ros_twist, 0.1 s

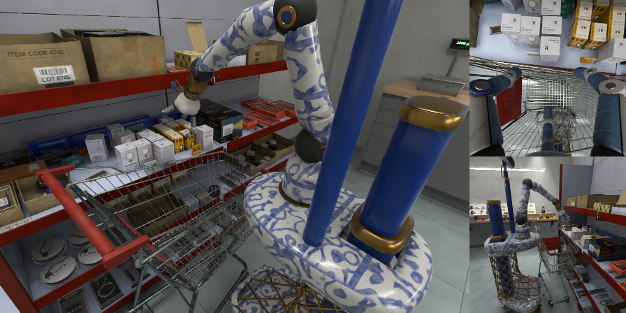R 542 140 1043, 50 6 -86, -34 -90 -26, 94, tips 0 -55 147, 47 28 147, -48 28 147. Base. Camera -211 607 1413, 60 -62 -50, -70 -71 5

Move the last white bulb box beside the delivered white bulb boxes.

twist: {linear: {x: -0.116, y: 0.013, z: 0.054}, angular: {x: 0.09, y: -0.31, z: 0.02}}
gripper: {position: 0.094}
thumb: {thumb_x: 0.000, thumb_y: 0.000, thumb_z: 0.000}
index: {index_x: 0.000, index_y: 0.000, index_z: 0.000}
middle: {middle_x: 0.000, middle_y: 0.000, middle_z: 0.000}
cmd_vel: {linear: {x: 0.000, y: 0.000}, angular: {z: 0.00}}
